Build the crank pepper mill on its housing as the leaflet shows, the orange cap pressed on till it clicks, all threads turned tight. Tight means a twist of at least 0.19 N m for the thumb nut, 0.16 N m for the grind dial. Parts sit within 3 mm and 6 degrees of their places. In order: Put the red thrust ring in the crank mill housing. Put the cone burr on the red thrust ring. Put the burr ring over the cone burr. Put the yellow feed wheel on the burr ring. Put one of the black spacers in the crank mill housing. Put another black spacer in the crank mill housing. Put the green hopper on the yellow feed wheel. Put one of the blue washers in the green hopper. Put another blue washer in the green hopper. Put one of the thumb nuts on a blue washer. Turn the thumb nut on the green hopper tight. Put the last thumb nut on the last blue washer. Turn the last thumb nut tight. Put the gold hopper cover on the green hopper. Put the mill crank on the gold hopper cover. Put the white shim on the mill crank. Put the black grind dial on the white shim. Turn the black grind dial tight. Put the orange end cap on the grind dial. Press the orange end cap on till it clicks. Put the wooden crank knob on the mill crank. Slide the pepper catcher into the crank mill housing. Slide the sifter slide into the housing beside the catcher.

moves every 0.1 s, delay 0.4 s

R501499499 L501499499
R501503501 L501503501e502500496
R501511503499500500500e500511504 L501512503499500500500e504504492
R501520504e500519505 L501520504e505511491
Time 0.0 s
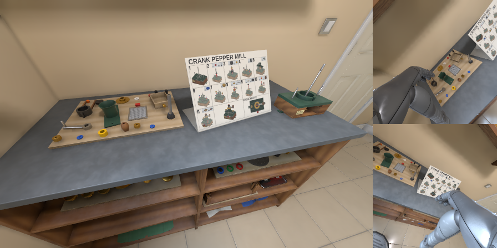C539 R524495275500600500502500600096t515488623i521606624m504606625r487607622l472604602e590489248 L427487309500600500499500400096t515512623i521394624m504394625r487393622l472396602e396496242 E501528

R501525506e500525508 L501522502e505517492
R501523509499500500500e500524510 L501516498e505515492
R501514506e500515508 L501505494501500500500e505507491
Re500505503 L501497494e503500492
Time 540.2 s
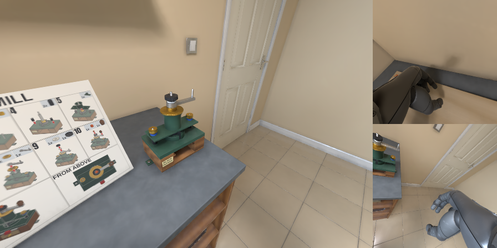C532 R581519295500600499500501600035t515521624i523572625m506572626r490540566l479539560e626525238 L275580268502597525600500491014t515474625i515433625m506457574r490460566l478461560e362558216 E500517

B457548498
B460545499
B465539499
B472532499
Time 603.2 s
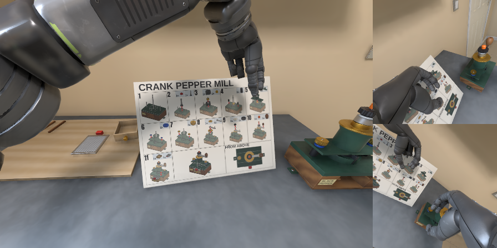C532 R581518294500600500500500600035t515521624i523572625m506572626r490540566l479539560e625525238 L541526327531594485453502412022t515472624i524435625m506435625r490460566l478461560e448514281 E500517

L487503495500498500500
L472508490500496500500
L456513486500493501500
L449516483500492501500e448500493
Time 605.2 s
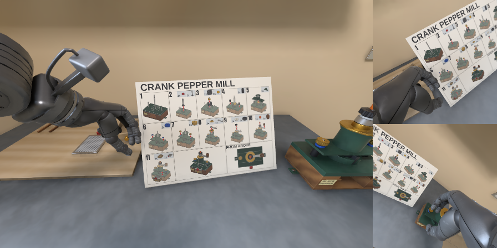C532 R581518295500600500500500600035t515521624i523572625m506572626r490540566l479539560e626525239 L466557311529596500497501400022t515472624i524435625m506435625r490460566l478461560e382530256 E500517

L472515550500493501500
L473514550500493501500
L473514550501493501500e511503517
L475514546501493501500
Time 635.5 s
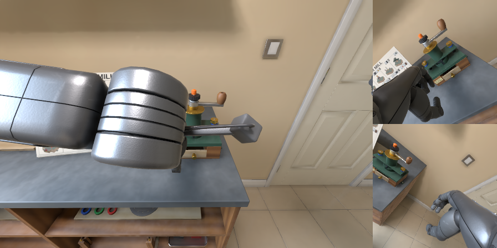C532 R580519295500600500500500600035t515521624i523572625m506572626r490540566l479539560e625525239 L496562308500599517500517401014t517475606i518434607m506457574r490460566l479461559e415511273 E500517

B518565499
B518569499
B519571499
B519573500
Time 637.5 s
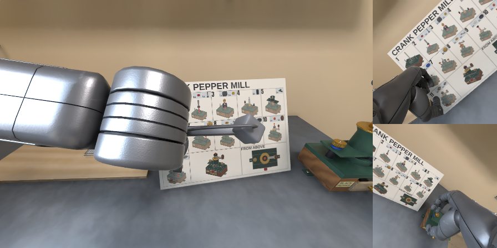C532 R581519295500600500500500600035t515521624i523572625m506572626r490540566l479539560e626526239 L497562308501599517500517401014t517473606i517432607m506457574r490460567l479461560e417511273 E500517

hold
hold
hold
hold
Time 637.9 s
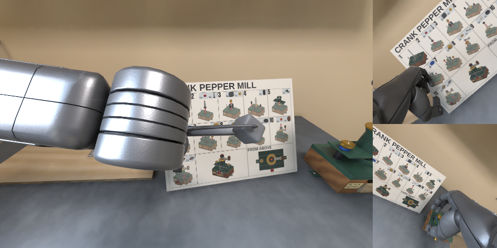C532 R581519295500600500500500600035t515521624i523572625m506572626r490540566l479539560e627526239 L497562308500599517500517401014t517473606i517432607m506457574r490460567l479461560e417511273 E500517

hold
L487502499499500500500
L473505500
L457509501498499500500
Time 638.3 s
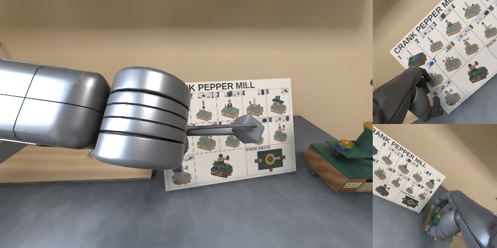C532 R581519295500600500500500600035t515521624i523572625m506572626r490540566l479539560e626525239 L496562308500599517500517401014t517473606i517432607m506457574r490460567l479461560e417511273 E500517

L449511503497499500500e454519484
L445513507497499500500e451523480
L446513512497499500500e453526478
L450513521497499500500
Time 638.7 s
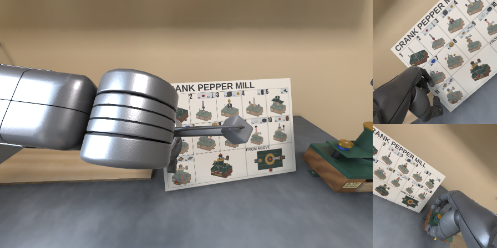C532 R581519295500600500500500600035t515521624i523572625m506572626r490540566l479539560e626526239 L492563308500599516500516401014t517473606i517432607m506457574r490460567l479461560e412513272 E500517

L454513530496499500500
L458512538497499500500
L461511541497499500500
L464510543498499500500e492515499
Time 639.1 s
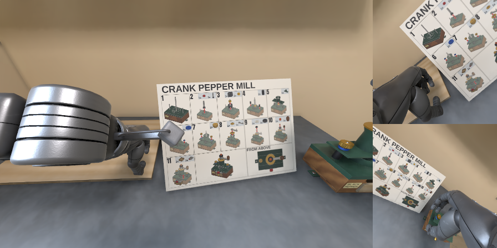C532 R581519295500600500500500600035t515521624i523572625m506572626r490540566l479539560e626526239 L472568311500599512501512401014t517473606i517432607m506457574r490460567l479461560e394522265 E500517

L465510545498499500500e497510502
L466509545498499500500
L466510545498499500500
L467509545499499500500
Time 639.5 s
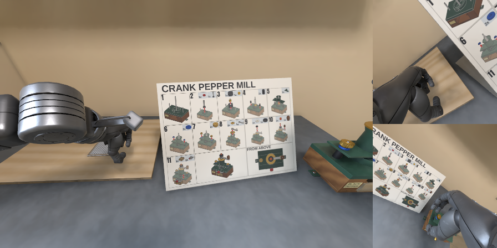C532 R581519295500600500500500600035t515521624i523572625m506572626r490540566l479539560e626525239 L453574326500600507503507400014t517473606i517432607m506457574r490460567l479461560e383533261 E500517

L467509546499499500500
L468509544499499500500e511506516
L471511541498499500500
L477512532
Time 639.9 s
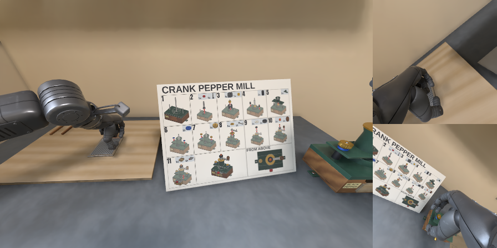C532 R581519295500600500500500600035t515521624i523572625m506572626r490540566l479539560e627526239 L440579345500600503504503400014t517473606i517432607m506457574r490460567l479461560e384538264 E500517

L485512522
L493507510
hold
hold
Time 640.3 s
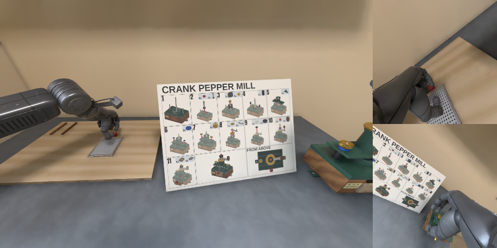C532 R581519295500600500500500600035t515521624i523572625m506572626r490540566l479539560e627526239 L428583360500600500505500400014t517473606i517432607m506457574r490460567l479461560e387540268 E500517

hold
hold
hold
hold
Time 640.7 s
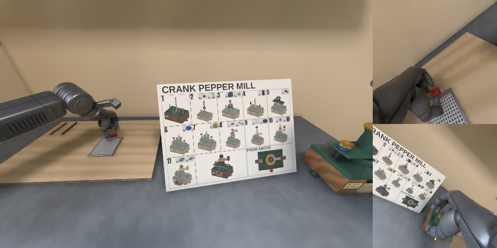C532 R581519295500600500500500600035t515521624i523572625m506572626r490540566l479539560e627526238 L424586366500600500505500400014t517473606i517432607m506457574r490460567l479461560e389542271 E500517

L501498499
hold
hold
hold
L495504503
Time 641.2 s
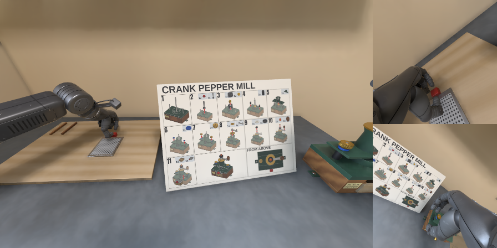C532 R581519295500600500500500600035t515521624i523572625m506572626r490540566l479539560e627526238 L425586366500600500505500400014t517473606i517432607m506457574r490460567l479461560e389542271 E500517

L490510507
L491513507
L495511503
L499505500500500501500
hold
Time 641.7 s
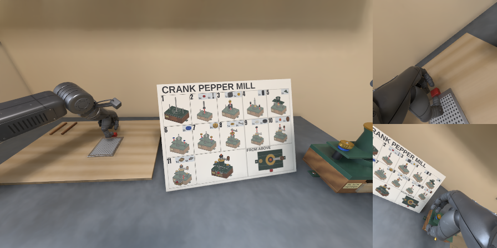C532 R581519295500600500500500600035t515521624i523572625m506572626r490540566l479539560e627526239 L424586366500600500505500400014t517473606i517432607m506457574r490460567l479461560e389542271 E500517

hold
hold
Lt500498500i500502500
Lt501495500i501504500
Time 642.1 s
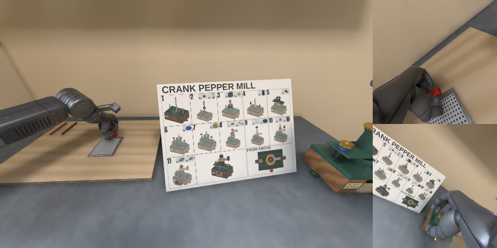C532 R581519295500600500500500600035t515521624i523572625m506572626r490540566l479539560e627526238 L422591368500600500505500400014t517473606i517432607m506457574r490460567l479461560e390545272 E500517

Li501505500
L500499499i500505500
Li500505500
Lt500499500i500505500
Lt500501499i500502499r500500499l500500499
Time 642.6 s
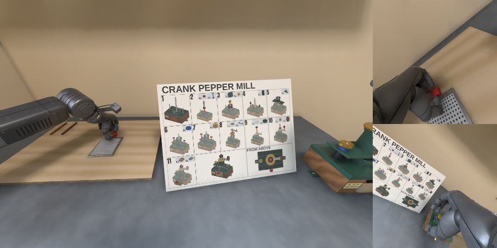C532 R581519295500600500500500600035t515521624i523572625m506572626r490540566l479539560e627526238 L422591368499600500505500400010t517471606i518435607m506457574r490460567l479461560e390544272 E500517

Lt500495497i501505497m500500498r500500497l500500498
Lt501490495i502509494m500500497l501500497
Lt501489496i502509495m500500497r500500497
L500498499t501488495i502512494m500500497r500500497l501499497
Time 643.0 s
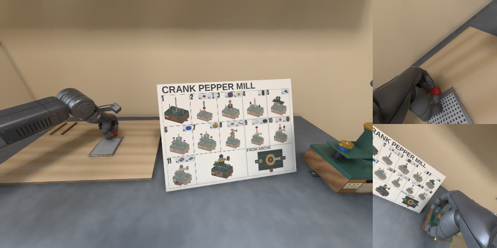C532 R581519295500600500500500600035t515521624i523572625m506572626r490540566l479539560e627526238 L422591369500600500505500400007t518470606i518439608m506457574r490460566l479461560e390544272 E500517

L500493499m500500497r500500497
L501487498500501500500m500500497r500500497l500500498
L504483495500506500500m500500497r500500497l500500498
L508484491500512500500
L512489488500516500500m500500497r500499497l500499498e496498496
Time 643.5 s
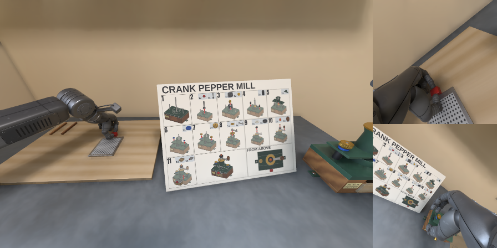C532 R581519295500600500500500600035t515521624i523572625m506572626r490540566l479539560e627526238 L422591369499600500505500400005t518468606i518439607m506457570r490460563l479461557e390544272 E500517

L514494487500519500500e495500495
L516497486500520500500e495503496
L515498486500521500500m500499498r500499499l500499498e495506497
L515498486500521499500e496504497
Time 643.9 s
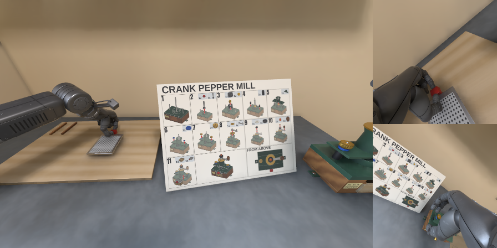C532 R581519295500600500500500600035t515521624i523572625m506572626r490540566l479539560e627526238 L424586366499600500495500400005t518468606i518439608m506457567r490460559l479460554e388543271 E500517

L515498485499521499500e498504499
L516496485499520500500m500499499r499499499
L515497485500520500500
L515498486500521500500
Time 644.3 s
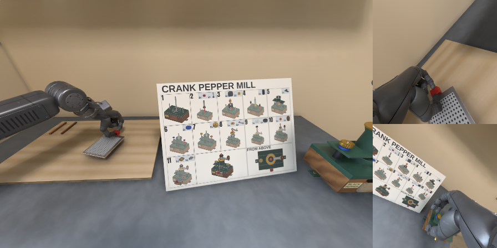C532 R581519295500600500500500600035t515521624i523572625m506572626r490540566l479539560e626525238 L429584362499600500471500404005t518468606i518439608m506457564r490459557l478459552e387544269 E500517

L515498486500521500500
L515497486500521500500
L515497486499520500500
L515497486499520499500
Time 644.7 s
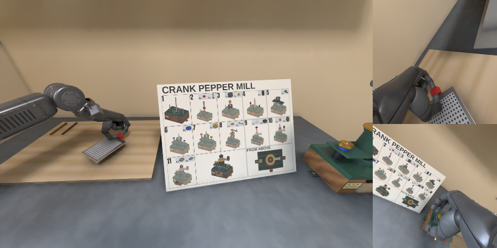C532 R581519295500600500500500600035t515521624i523572625m506572626r490540566l479539560e627526239 L436584357499600500446500416006t518468606i518439608m506455563r490458556l478459551e386546269 E500517

L516498486500520499500
L515498486500520500500e505501505
L515498485500521500500e507499507
L515497486500521500500
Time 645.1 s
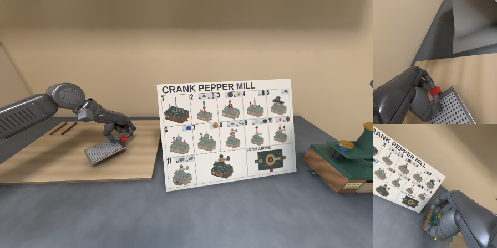C532 R581519295500600500500500600035t515521624i523572625m506572626r490540566l479539560e627526239 L441584351499600500424500435006t518468606i518439608m506455563r490458556l478459551e386548270 E500517

L515497485500521500500
L515498485499520500500
L515498486499520500500
L515497486500520500500
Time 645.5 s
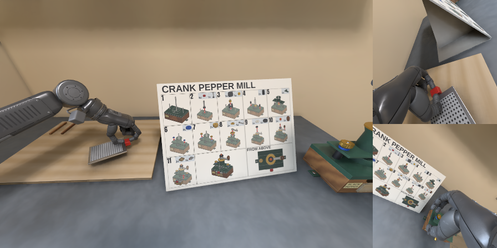C532 R581519295500600500500500600035t515521624i523572625m506572626r490540566l479539560e627525238 L448583345500600500408500462006t518468606i518439608m506455563r490458556l478459551e389549272 E500517

L515497486500521500500
L515497485500521500500
L515497486500520500500e513498510
L515497486500520500500e514497510
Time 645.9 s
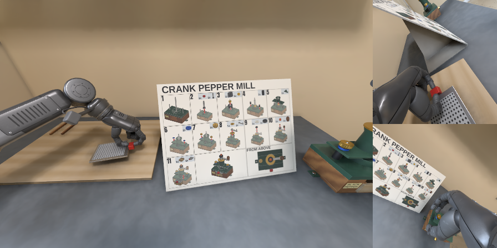C532 R581519295500600500500500600035t515521624i523572625m506572626r490540566l479539560e627526238 L455583340500600500401500489006t518468606i518439608m506455563r490458556l478459551e393550276 E500517

L515497486500520500500
L515499485500520500500
L514502486500519500500
L511506489499515500500
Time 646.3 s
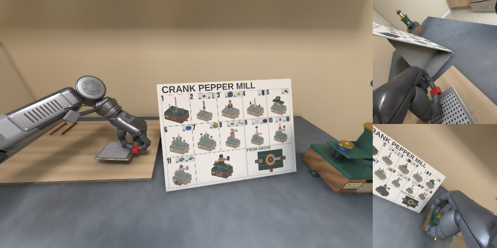C532 R581519295500600500500500600035t515521624i523572625m506572626r490540566l479539560e626526238 L460582335500600501402500517006t518468606i518439608m506455563r490458556l478459551e397550280 E500517

L507509493499511500500
L502506496
L500502498
hold
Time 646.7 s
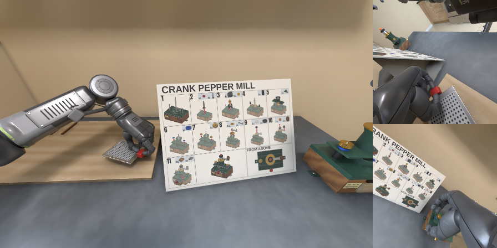C532 R581519295500600500500500600035t515521624i523572625m506572626r490540566l479539560e626526238 L466582330500600501408500540006t518468606i518439608m506455563r490458556l478459551e401551283 E500517

hold
hold
hold
L499499499501500501500
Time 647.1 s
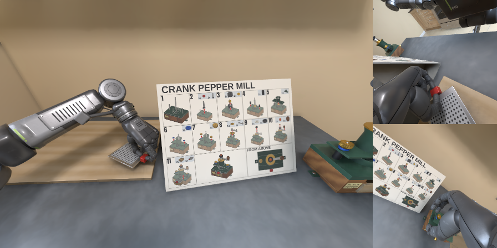C532 R581519295500600500500500600035t515521624i523572625m506572626r490540566l479539560e626526238 L468585328500600500413500549006t518468606i518439608m506455563r490458556l478459551e403552284 E500517

hold
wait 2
L499506500501502501500
L499513500502504502500
L499516499501504502500e502504502
